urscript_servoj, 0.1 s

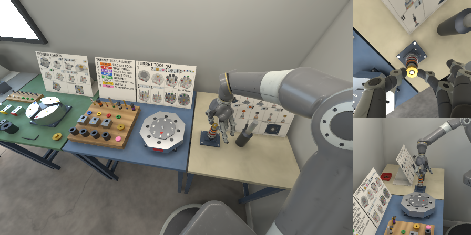R joints -24 27 26 101 -32 65 134, 446 378 1015, 0 -1 -100, -10 -99 1, 22, tips 0 -24 175, 30 94 176, 0 21 178, -30 102 174. Torso joints 774. Base. Head 46 52. Camera -8 211 1637, 43 44 -79, 72 -70 0
servoj([-0.4169, 0.4798, 0.4549, 1.7617, -0.5584, 1.1299, 2.3405])
rq_move(218)
set_thumb([0.000, -0.024, 0.175])
set_index([0.030, 0.094, 0.176])
set_middle([0.000, 0.021, 0.178])
set_ring([-0.030, 0.102, 0.174])
set_torso([0.774])
set_base([0.000, 0.000, 0.0000])
set_head([0.8012, 0.9084])

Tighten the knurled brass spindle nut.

servoj([-0.4128, 0.4758, 0.4542, 1.7587, -0.5563, 1.1332, 2.3370])
set_thumb([0.000, -0.026, 0.175])
set_middle([0.000, 0.023, 0.178])
set_base([0.000, 0.000, 0.0001])
